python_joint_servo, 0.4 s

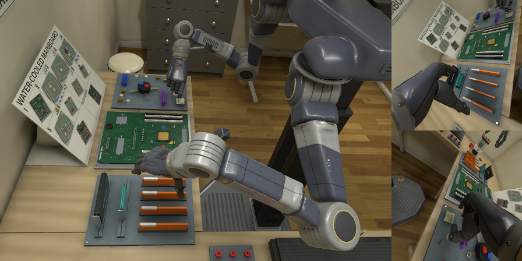R joints 81 17 -68 105 56 -106 -76, 347 -206 49, -1 0 -100, 14 99 0, 29, tips 16 17 107, 16 78 108, 6 44 74, -10 40 65, -21 39 59. L joints 86 62 -73 107 86 -81 -30, 413 309 192, 0 0 -100, -71 70 0, 96, tips 15 12 123, 21 -106 124, 4 -106 125, -13 -107 122, -28 -104 102. Torso joints 608. Base. Camera 424 746 825, -12 -69 -72, -99 6 10
right.servo_j([1.411, 0.299, -1.195, 1.837, 0.974, -1.855, -1.329])
right.gripper.move(0.029)
right.move_thumb(0.016, 0.017, 0.107)
right.move_index(0.016, 0.078, 0.108)
right.move_middle(0.006, 0.044, 0.074)
right.move_ring(-0.010, 0.040, 0.065)
right.move_little(-0.021, 0.039, 0.059)
left.servo_j([1.507, 1.083, -1.267, 1.875, 1.496, -1.419, -0.531])
left.gripper.move(0.096)
left.move_thumb(0.015, 0.012, 0.123)
left.move_index(0.021, -0.106, 0.124)
left.move_middle(0.004, -0.106, 0.125)
left.move_ring(-0.013, -0.107, 0.122)
left.move_little(-0.028, -0.104, 0.102)
torso.move(0.608)
base.move(0.000, 0.000, 0.000)

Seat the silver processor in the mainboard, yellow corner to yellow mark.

right.servo_j([1.367, 0.329, -1.237, 1.740, 0.988, -1.821, -1.453])
right.gripper.move(0.030)
right.move_thumb(0.016, 0.016, 0.107)
right.move_index(0.016, 0.079, 0.108)
right.move_little(-0.021, 0.039, 0.060)
left.servo_j([1.508, 1.083, -1.267, 1.876, 1.496, -1.419, -0.530])
